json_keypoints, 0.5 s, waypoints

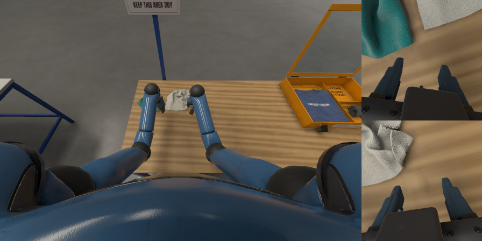R 607 -91 112, 33 -4 -94, -10 -99 0, 66. L 590 151 99, 18 0 -98, -56 -83 -10, 60. Base. Head 0 60. Camera 97 0 788, 50 0 -87, 0 -100 0
{"right": {"points": [568.4, -87.0, 225.7, 612.0, -48.7, 112.2, 603.0, -134.1, 112.4]}, "left": {"points": [568.6, 151.0, 217.3, 567.8, 118.1, 95.2, 612.4, 184.3, 103.3]}, "base": [0.0, 0.0, 0.000], "head": [0.001, 1.048]}

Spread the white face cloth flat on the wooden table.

{"right": {"points": [594.8, -71.6, 226.3, 641.9, -38.4, 113.4, 628.1, -119.0, 113.5]}, "left": {"points": [591.0, 138.0, 212.3, 577.4, 114.8, 89.1, 638.7, 160.9, 97.9]}, "head": [0.003, 1.046]}
